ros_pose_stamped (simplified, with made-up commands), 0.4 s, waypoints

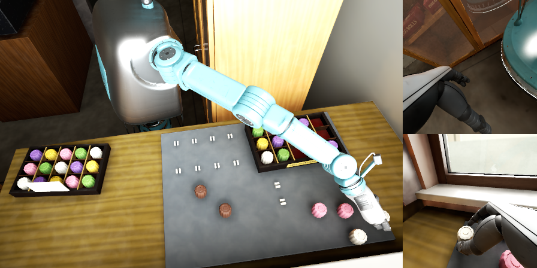R 471 -874 862, 60 -26 -76, -39 -92 0, 28, tips 15 17 125, 15 77 126, 6 44 74. L 40 350 362, -34 0 -94, -94 0 34, 96, tips 15 12 123, 21 -106 124, 4 -106 125. Base. Camera -64 -896 1642, 20 55 -81, 91 -42 -6
right_pose: {position: {x: 0.4709, y: -0.8739, z: 0.8623}, orientation: {x: 0.918, y: -0.186, z: 0.342, w: 0.070}}
right_gripper: {position: 0.0283}
right_thumb: {thumb_x: 0.0151, thumb_y: 0.0170, thumb_z: 0.1248}
right_index: {index_x: 0.0147, index_y: 0.0772, index_z: 0.1257}
right_middle: {middle_x: 0.0063, middle_y: 0.0435, middle_z: 0.0740}
left_pose: {position: {x: 0.0403, y: 0.3500, z: 0.3619}, orientation: {x: 0.698, y: -0.695, z: -0.123, w: 0.122}}
left_gripper: {position: 0.0960}
left_thumb: {thumb_x: 0.0152, thumb_y: 0.0120, thumb_z: 0.1231}
left_index: {index_x: 0.0212, index_y: -0.1057, index_z: 0.1242}
left_middle: {middle_x: 0.0041, middle_y: -0.1062, middle_z: 0.1253}
base: {forward: 0.0000, left: 0.0000, turn_left: 0.000}

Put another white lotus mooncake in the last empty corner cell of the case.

right_pose: {position: {x: 0.4707, y: -0.8730, z: 0.8606}, orientation: {x: 0.918, y: -0.186, z: 0.343, w: 0.070}}
right_gripper: {position: 0.0244}
right_thumb: {thumb_x: 0.0151, thumb_y: 0.0210, thumb_z: 0.1248}
right_index: {index_x: 0.0147, index_y: 0.0732, index_z: 0.1257}
right_middle: {middle_x: 0.0063, middle_y: 0.0436, middle_z: 0.0741}
left_pose: {position: {x: 0.0402, y: 0.3499, z: 0.3620}, orientation: {x: 0.697, y: -0.695, z: -0.123, w: 0.122}}
base: {forward: -0.0001, left: 0.0002, turn_left: 0.000}
